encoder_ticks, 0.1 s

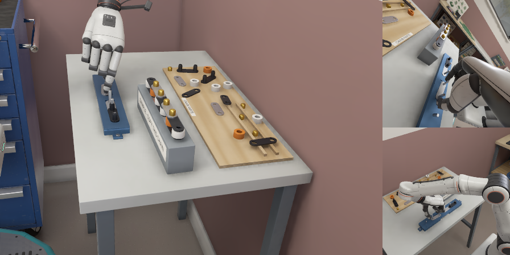R joints -32 18 94 -67 123 85, 481 150 902, -17 0 -99, -11 -99 2, 41, tips 22 23 176, 21 110 178, 9 62 105, -14 57 94, -31 55 84. Torso joints 364. Base. Camera 373 -928 1392, 28 81 -51, 96 -28 8
1685,2249,3123,1286,3451,3019,41,22,23,176,21,110,178,9,62,105,-14,57,94,-31,55,84,364,0,0,2048

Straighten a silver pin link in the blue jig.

1685,2249,3123,1286,3451,3019,32,21,30,176,21,104,178,9,62,105,-14,57,94,-30,56,84,364,0,0,2048
